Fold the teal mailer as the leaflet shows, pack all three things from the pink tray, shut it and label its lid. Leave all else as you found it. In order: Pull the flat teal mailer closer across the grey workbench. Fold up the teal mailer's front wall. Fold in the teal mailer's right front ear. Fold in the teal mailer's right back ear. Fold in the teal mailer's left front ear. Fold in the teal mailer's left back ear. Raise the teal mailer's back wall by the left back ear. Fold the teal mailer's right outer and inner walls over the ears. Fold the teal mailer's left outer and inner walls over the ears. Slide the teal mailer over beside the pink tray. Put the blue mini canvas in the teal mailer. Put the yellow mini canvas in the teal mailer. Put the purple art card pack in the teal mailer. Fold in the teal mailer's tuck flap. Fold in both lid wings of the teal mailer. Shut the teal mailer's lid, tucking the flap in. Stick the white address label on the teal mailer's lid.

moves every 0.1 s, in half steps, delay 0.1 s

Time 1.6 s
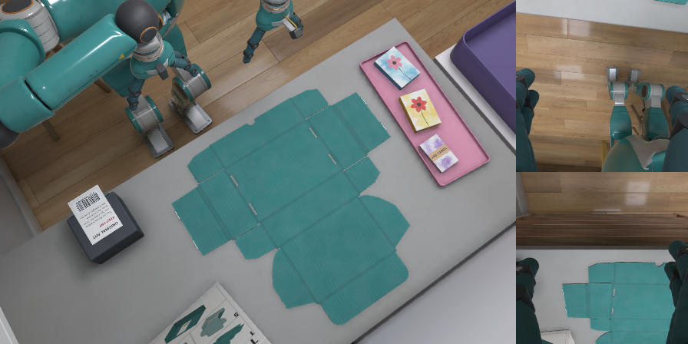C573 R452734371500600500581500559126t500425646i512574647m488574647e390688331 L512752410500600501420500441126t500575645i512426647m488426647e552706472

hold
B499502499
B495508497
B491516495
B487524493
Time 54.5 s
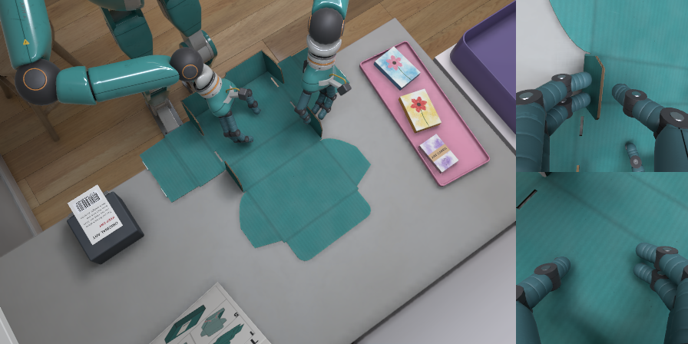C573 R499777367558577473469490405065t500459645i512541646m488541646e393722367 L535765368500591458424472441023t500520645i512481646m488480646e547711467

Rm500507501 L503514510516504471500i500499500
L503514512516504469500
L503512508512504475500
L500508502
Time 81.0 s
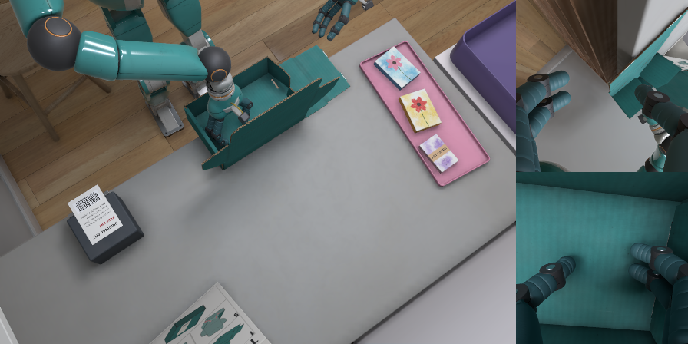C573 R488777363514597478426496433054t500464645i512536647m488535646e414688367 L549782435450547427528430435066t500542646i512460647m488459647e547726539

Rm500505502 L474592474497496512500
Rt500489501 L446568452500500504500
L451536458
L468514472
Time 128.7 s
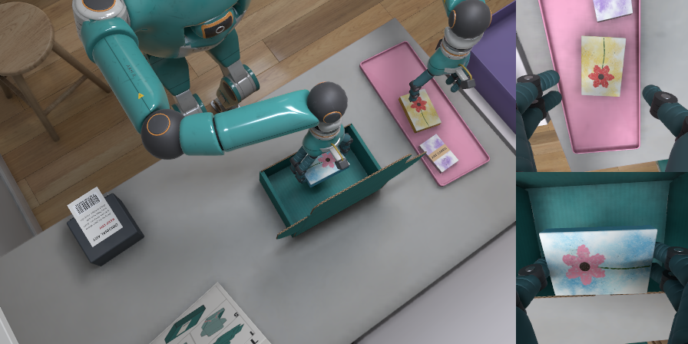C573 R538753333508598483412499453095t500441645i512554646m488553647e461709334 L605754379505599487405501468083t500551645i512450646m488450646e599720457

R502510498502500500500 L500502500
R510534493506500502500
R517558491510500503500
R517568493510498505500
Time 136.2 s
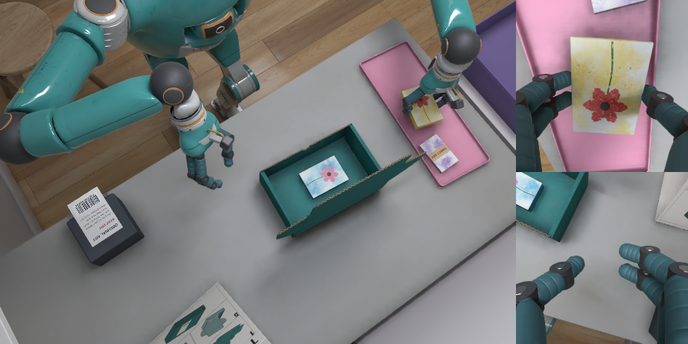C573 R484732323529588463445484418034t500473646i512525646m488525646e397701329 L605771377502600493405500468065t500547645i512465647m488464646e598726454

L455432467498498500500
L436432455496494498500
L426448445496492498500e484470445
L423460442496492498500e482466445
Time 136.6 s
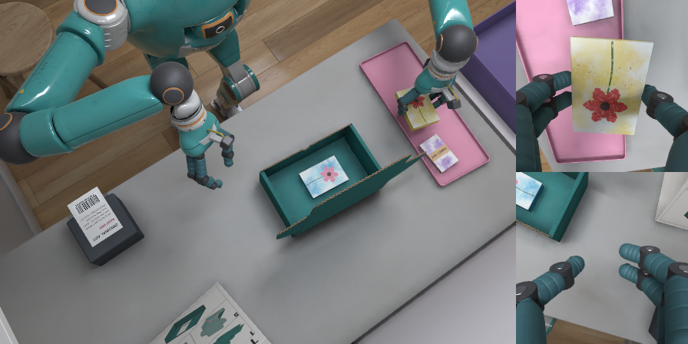C573 R483732323529588463445483418034t500473646i512525646m488525646e397701329 L597760371503600491406500466065t500547645i512465647m488464646e597723447

L419464440494492498500e477462440
L417478440496492498500e473476438
L415480436494490498500
L415496436494490498500
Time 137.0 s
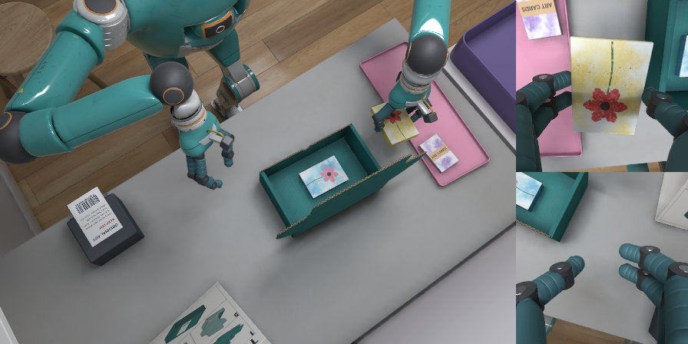C573 R484732323529588463445483418034t500473646i512525646m488525646e396700329 L580752358506599488408500460065t500547645i512465647m488464646e592716434

L417498436494492498500
L413506438496494498500
L411514442496494498500
L412526448
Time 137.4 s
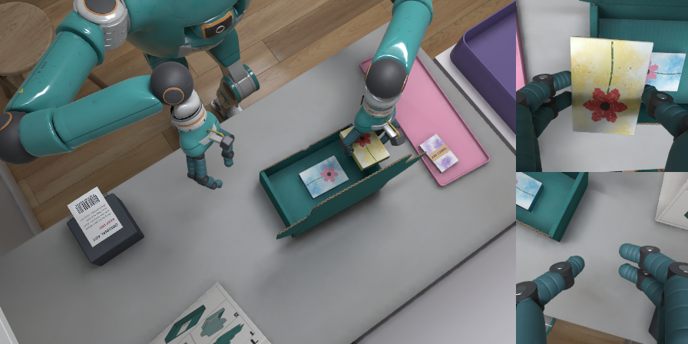C573 R484732323529588463445483418034t500473646i512525646m488525646e396700329 L561752344508599485411500454065t500547645i512465647m488464646e583715419

L418540456500498500500
L439566468506498504500
L464584481513498507500
L487576493513500507500
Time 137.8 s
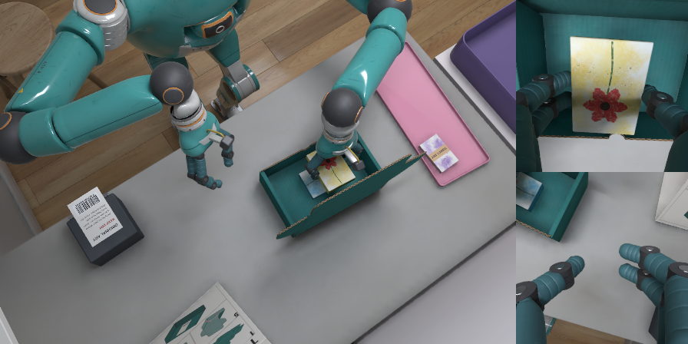C573 R483732323529588463445483418034t500473646i512525646m488525646e396700329 L544761334508599487412500452065t500547645i512465647m488464646e572719407

L496554498508500505500
L500528500504500504500
hold
hold
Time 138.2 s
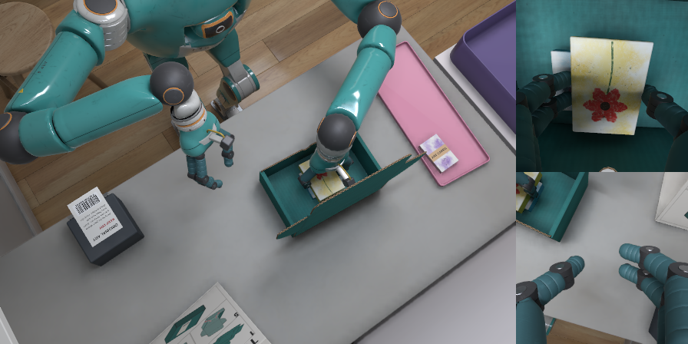C573 R484732323529588463445483418034t500473646i512525646m488525646e396700329 L542774333503600494412500452065t500547645i512465647m488464646e569725405

hold
hold
hold
L502500500
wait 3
L500502500t500493500i500505500m500506500
L500504500t500499500i500501500m500501500
L500502500t500502500i500498500m500498500
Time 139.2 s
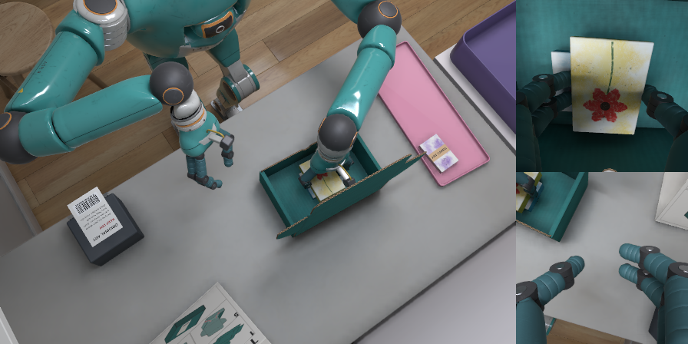C573 R483732323529588463445483418034t500473646i512525646m488525646e396700329 L542774333503600494412500452066t500547645i512464647m488464647e569725405

L500492502498500500500t500503500i500497500m500497500
L502446506492498495500t500503500i500496500m500496500
L511402513483496491500t500507500i500488500m500488500
L542402531483486491500t500514500i500481500m500481500
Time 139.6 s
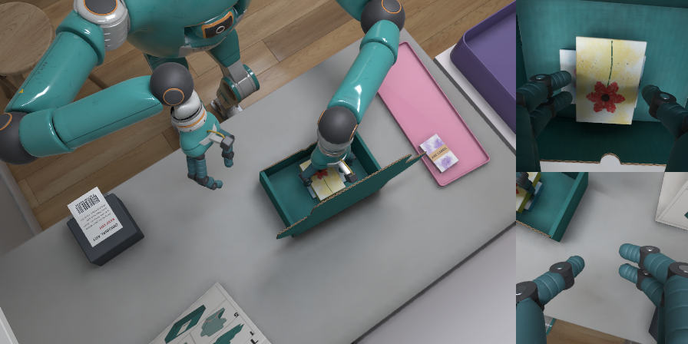C573 R484732322529588463445484418034t500473646i512525646m488525646e396700329 L542766334506599489413500451072t500550645i512461647m488461647e570723406

L578428546490474495500t500510500
L600454551494458496500t500503500e555464564
L606476552498446500500e549468565
L604488552500438502500
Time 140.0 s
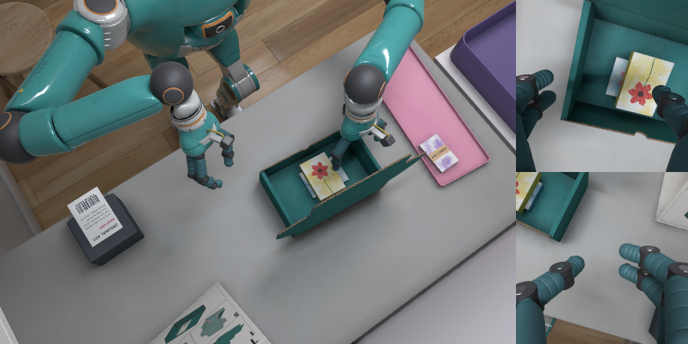C573 R484732323529588463445484418034t500473646i512525646m488525646e396700329 L560752343514598484427499431099t500560646i512444647m488444647e581714417

L600500551502434504500
L600502545502432504500
L595504537500432504500e519488533
L590506517500432504500e505480512
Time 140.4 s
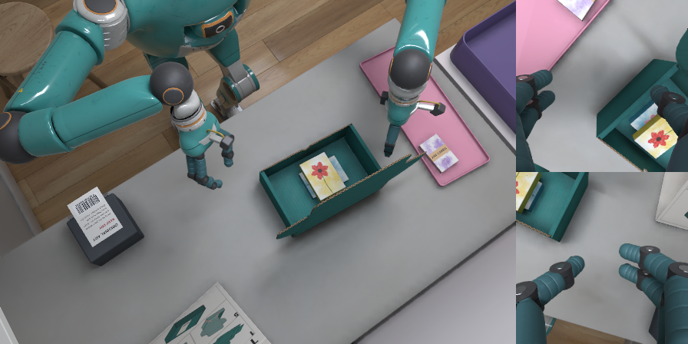C573 R484732323529588463445484418034t500473646i512525646m488525646e396700329 L582751354517598493470498405099t500559646i512443647m488443647e589712428

L588508497502432504500
L583510480502432504500
L578516472502434504500
L562510475500448502500
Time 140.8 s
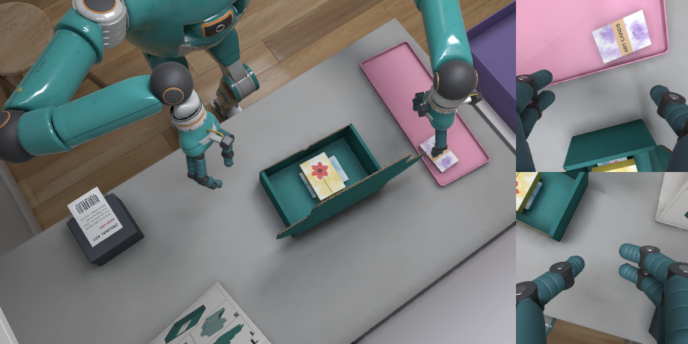C573 R484732323529588463445483418034t500473646i512525646m488525646e396699329 L601753353514599502522499402099t500559646i512443647m488443647e587710427

L547508482500462500500
L537504483500468500500
L535506483500470500500
L523504490500480500500
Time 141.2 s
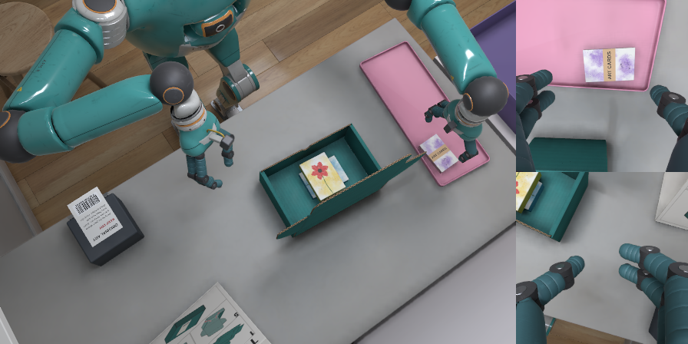C573 R484732323529588463445483418034t500473646i512525646m488525646e396699329 L612755349512599507550500413099t500559646i512443647m488443647e579709415

L510502497
L504500500500498498500
hold
L500502500
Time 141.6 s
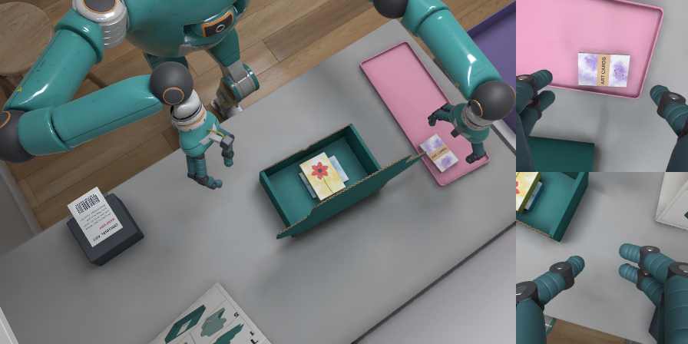C573 R484732323529588463445483418034t500473646i512525646m488525646e396699329 L614755349511599508556500417099t500559646i512443647m488443647e574708410

L502524500498500504500
L506552500495500508500
L508568497493500509500
L510568497493500509500
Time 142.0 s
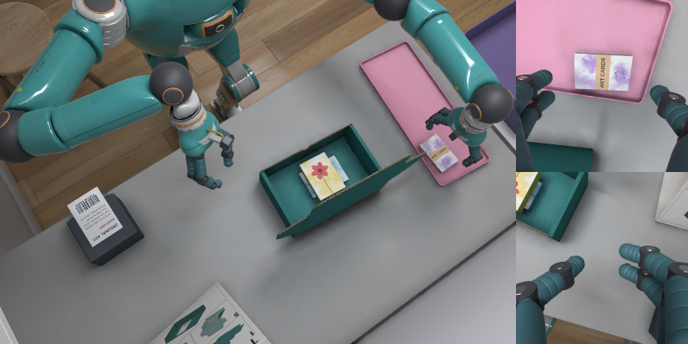C573 R483732323529588463445484418034t500473646i512525646m488525646e396699329 L615763348508600505556500417099t500559646i512443647m488443647e575711411

L506560500496500506500
L502548500498500504500
L500536500498500502500
L502526500498500502500
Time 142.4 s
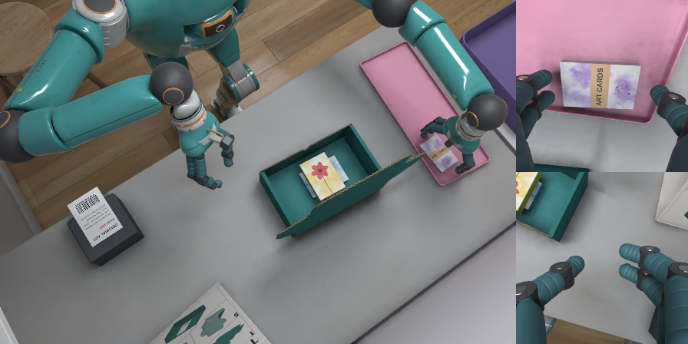C573 R483732323529588463445484418034t500473646i512525646m488525646e396699329 L616775348503600503556500417099t500559646i512443647m488443647e576718411

R500500500 L502514500
hold
hold
hold
L498500500t500493500i500505500m500505500
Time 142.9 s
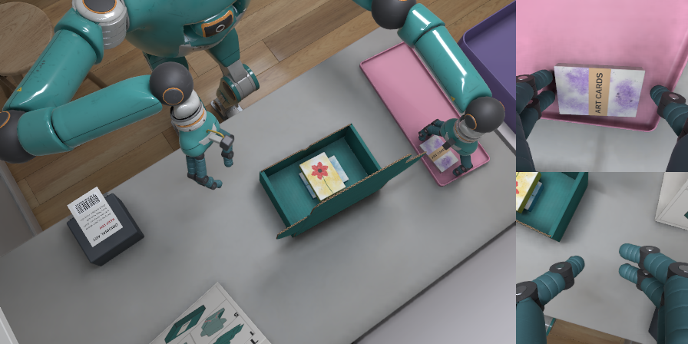C573 R483732323529588463445484418034t500473646i512525646m488525646e396699329 L616778348503600502556500417099t500559646i512443647m488443647e576720411

L496500502
Lt500495500m500505500
Li500505500m500505500
Li500505500m500505500
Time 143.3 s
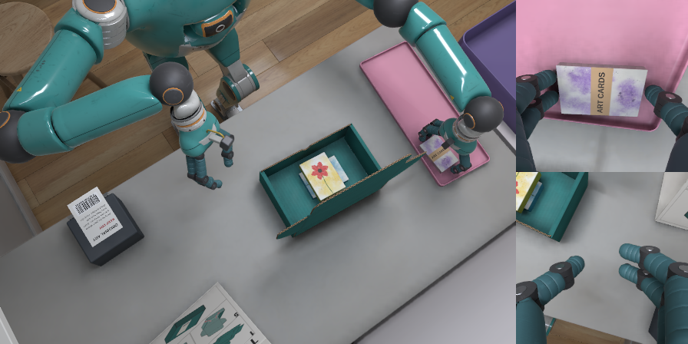C573 R483732323529588463445483418034t500473646i512525646m488525646e396699329 L615778349503600502556500417088t500553646i512447647m488447647e577720413

Lt500499500i500505500m500505500
Lt500497500i500505500m500505500
Lt500496500i500505500m500505500
Lt500499500i500501500m500501500
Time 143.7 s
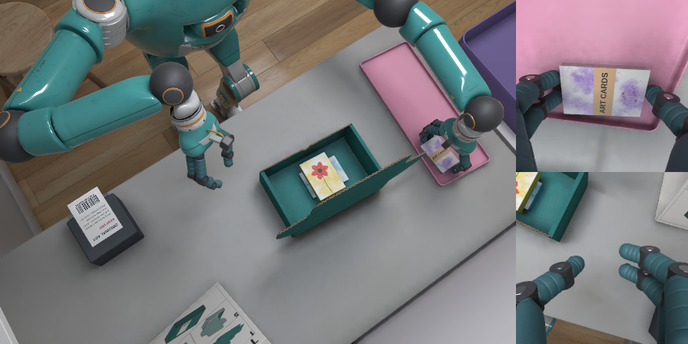C573 R483732323529588463445483418034t500473646i512525646m488525646e396699329 L615778349503600502556500417083t500552646i512453647m488453646e577720413

Lt500495500i500503500m500504500
L498494500t500490500i500507500m500507500
L494458498500502500500t500486500i500510500m500510500
L486422499500508500500
L468422506500522498500t500486500i500511500m500512500
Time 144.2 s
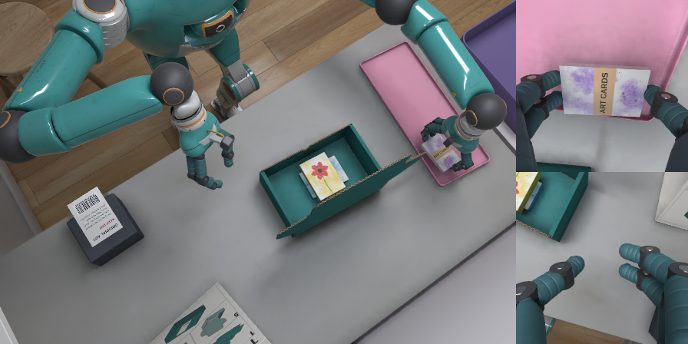C573 R484732322529588463445483418034t500473646i512525646m488525646e396700329 L615772348503600502554500416080t500551646i512453647m488453647e578719413

L455442515500534496500
L448456522500542496500
L438460525498552496500t500485499
L432466525498558496500
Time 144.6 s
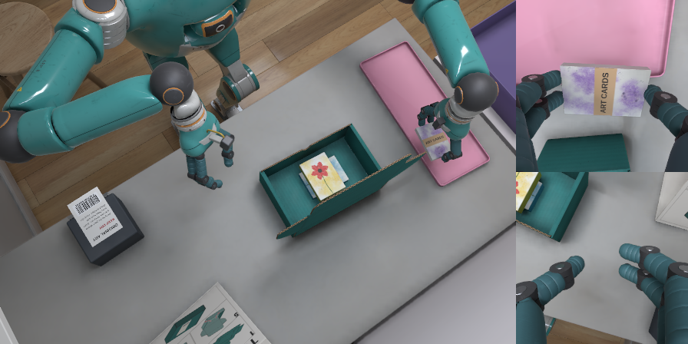C573 R484732323529588463445484418034t500473646i512525646m488525646e396699329 L604759352506600500530498405080t500551646i512454647m488454647e585713422

L428470525500560496500
L427474516500560496500
L426478498500560496500
L424486482500560496500
